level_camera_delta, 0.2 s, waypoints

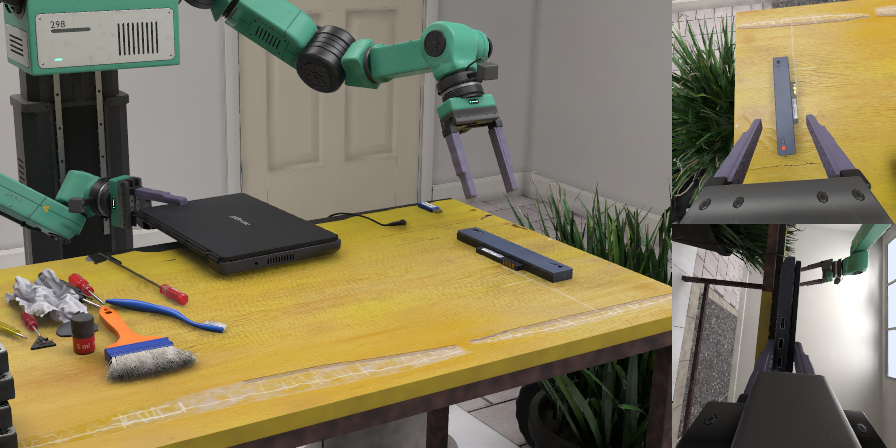R -251 496 1677, 83 -1 -56, -1 -100 1, 26. L 231 414 1541, 26 86 -44, -86 0 -51, 65. Camera 1230, 0 29 96, 100 -1 0

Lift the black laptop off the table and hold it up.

R500501499500500500521 L506517492500501500500
